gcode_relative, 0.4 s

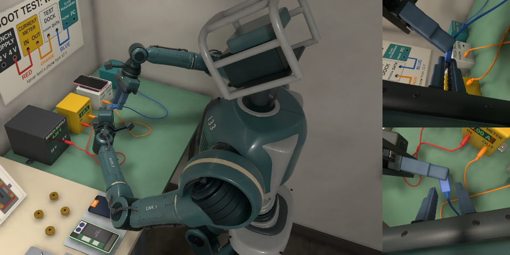R 547 -229 147, 24 38 -89, 76 -64 -7, 33. L 567 -201 137, 40 -91 -7, -4 6 -100, 8. Base. Camera -5 700 970, 20 -73 -65, -94 -33 8

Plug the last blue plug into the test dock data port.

T1 G91 G1 X0.1 Y1.4 Z-7.0
T2 G91 G1 X0.0 Y0.0 Z0.0 A0.0 B0.0 C0.0 S0.0
